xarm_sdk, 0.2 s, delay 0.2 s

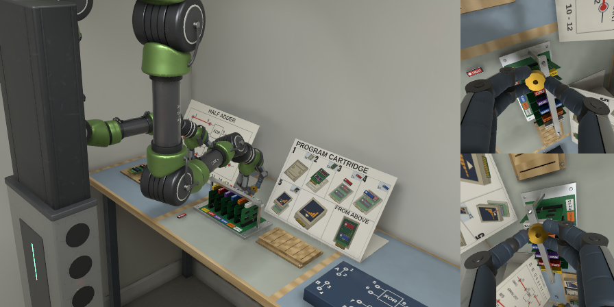R 535 -109 983, 32 9 -94, -94 18 -30, 15, tips 0 -17 145, 12 15 146, -12 14 145. L 539 140 982, 33 -6 -94, 88 -33 33, 15, tips 0 16 144, 12 -16 146, -12 -16 146. Base. Camera -590 -1047 1754, 67 62 -41, 70 -71 5
right.set_servo_cartesian([534.6, -108.7, 982.5, -162.4, 8.1, -98.1])
right.set_gripper_position(98)
right.move_thumb(0.0, -17.3, 144.7)
right.move_index(11.5, 15.1, 146.1)
right.move_middle(-11.5, 13.5, 145.2)
left.set_servo_cartesian([538.6, 140.3, 981.9, 160.9, -3.3, 70.5])
left.set_gripper_position(101)
left.move_thumb(0.0, 16.4, 144.5)
left.move_index(11.5, -15.9, 146.1)
left.move_middle(-11.5, -15.6, 145.8)
base.move(0.0, 0.0, 0.0)

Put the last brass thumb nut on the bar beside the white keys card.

right.set_servo_cartesian([573.6, -111.5, 974.4, -183.2, 0.1, -86.5])
right.set_gripper_position(1)
right.move_thumb(0.0, -4.1, 139.8)
right.move_index(11.5, 3.1, 141.5)
right.move_middle(-11.5, 2.2, 140.6)
left.set_servo_cartesian([577.6, 131.3, 973.3, 183.5, -0.1, 71.8])
left.set_gripper_position(2)
left.move_thumb(0.0, 6.3, 141.0)
left.move_index(11.5, -6.3, 143.0)
left.move_middle(-11.5, -8.4, 143.5)
